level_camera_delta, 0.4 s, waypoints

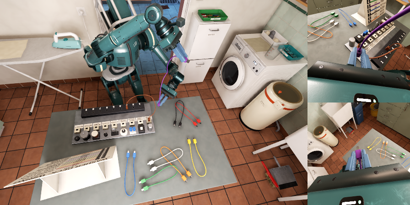R 155 408 526, 66 69 -29, -41 1 -91, 17. L 89 797 547, -55 54 -64, -76 0 65, 13. Base. Camera 968, 5 82 57, 100 -6 0

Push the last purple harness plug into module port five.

R499499501500500500483 L499499500500500500487 B461484374
